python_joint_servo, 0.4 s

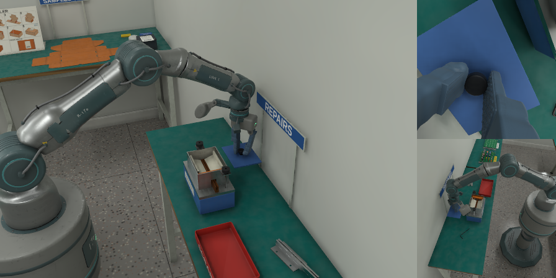R joints -24 57 64 1 60 -32, 672 285 94, -2 0 -100, -82 57 2, 22. Torso joints 195. Base. Camera 438 -901 898, 9 84 -53, 99 -13 -3
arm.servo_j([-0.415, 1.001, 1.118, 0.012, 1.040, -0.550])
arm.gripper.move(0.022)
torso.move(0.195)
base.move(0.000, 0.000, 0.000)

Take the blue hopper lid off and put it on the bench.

arm.servo_j([-0.414, 1.086, 1.124, 0.013, 0.943, -0.552])
arm.gripper.move(0.012)
